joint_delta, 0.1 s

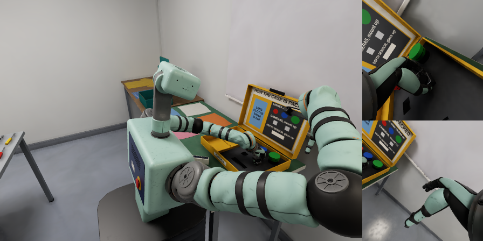R joints 143 92 -109 113 -108 83 -156, 484 -283 1181, 0 0 -100, 100 0 0, 81, tips 13 -10 103, 18 89 104, 3 90 105. L joints 71 26 -61 83 56 -94 95, 597 23 852, 4 5 -100, -100 3 -4, 25, tips 13 -20 104, 18 -58 105, 3 -58 105. Torso joints 222. Base. Camera -116 -555 1556, 36 81 -46, 90 -43 -4

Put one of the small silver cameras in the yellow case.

L498500499501497501501485t500492498i500505499m500503499 B500500500
